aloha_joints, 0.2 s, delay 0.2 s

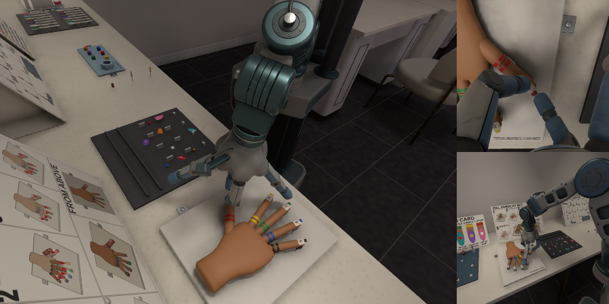R joints -40 20 25 104 9 49 158, 569 209 60, 6 -8 -99, -81 -59 0, 13, tips 0 -17 158, 124 0 139, 0 15 157, -124 0 138. Torso joints 540. Base. Camera 860 379 510, -60 -38 -70, -61 79 9
[-0.706, 0.355, 0.436, 1.824, 0.150, 0.849, 2.750, 0.08, 0.000, -0.017, 0.158, 0.124, 0.000, 0.139, 0.000, 0.015, 0.157, -0.124, 0.000, 0.138, 0.540, 0.000, 0.000, 0.000]

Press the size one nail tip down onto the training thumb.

[-0.679, 0.385, 0.420, 1.843, 0.045, 0.868, 2.772, 0.08, 0.000, -0.016, 0.157, 0.124, 0.000, 0.138, 0.000, 0.015, 0.157, -0.124, 0.000, 0.138, 0.540, 0.000, 0.000, 0.000]
